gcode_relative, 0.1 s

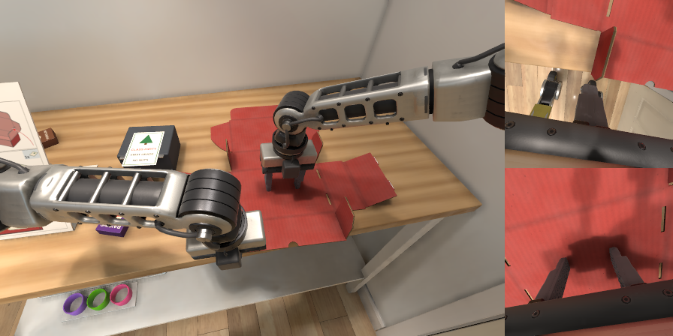R 466 -104 15, 0 0 -100, 4 -100 0, 60. L 292 13 47, 11 -8 -99, 5 -100 9, 0. Base. Head -4 49. Camera 117 -5 484, 65 -5 -76, -7 -100 0

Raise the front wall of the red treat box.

T1 G91 G1 X0.0 Y0.0 Z-4.7 A0.0 B0.0 C0.0 S60.2
T2 G91 G1 X0.9 Y0.2 Z0.4
